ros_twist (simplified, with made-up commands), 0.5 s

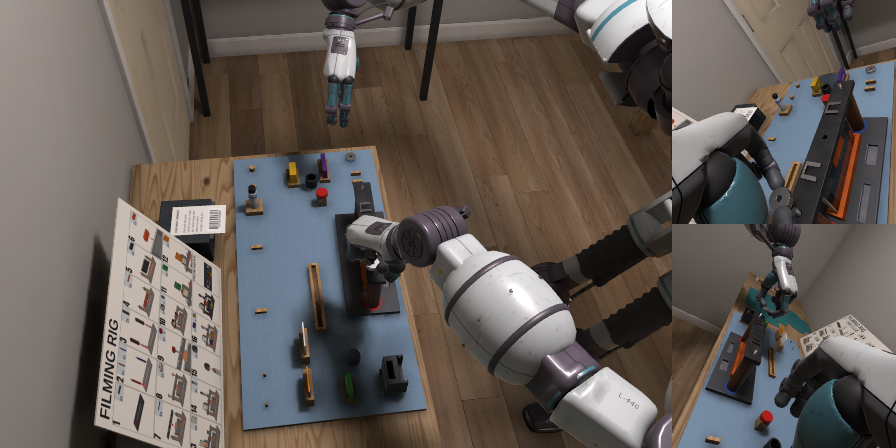R 665 -296 185, 6 21 -98, 28 93 21, 48, tips 21 24 153, 33 93 155, 9 93 155. L 662 102 154, 1 0 -100, -68 73 -1, 10, tips 25 -36 133, 26 -78 135, 9 -56 78. Base. Camera 828 760 1167, -9 -60 -79, -99 13 1

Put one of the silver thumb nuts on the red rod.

right_twist: {linear: {x: 0.000, y: 0.000, z: 0.000}, angular: {x: 0.00, y: 0.00, z: 0.00}}
right_gripper: {position: 0.049}
right_thumb: {thumb_x: 0.000, thumb_y: 0.000, thumb_z: 0.000}
right_index: {index_x: 0.000, index_y: 0.000, index_z: 0.000}
right_middle: {middle_x: 0.000, middle_y: 0.000, middle_z: 0.000}
left_twist: {linear: {x: -0.014, y: 0.003, z: -0.005}, angular: {x: 0.00, y: 0.00, z: 0.03}}
left_gripper: {position: 0.000}
left_thumb: {thumb_x: 0.000, thumb_y: 0.000, thumb_z: 0.000}
left_index: {index_x: 0.000, index_y: 0.000, index_z: 0.000}
left_middle: {middle_x: 0.000, middle_y: 0.000, middle_z: 0.000}
cmd_vel: {linear: {x: 0.000, y: 0.000}, angular: {z: 0.000}}
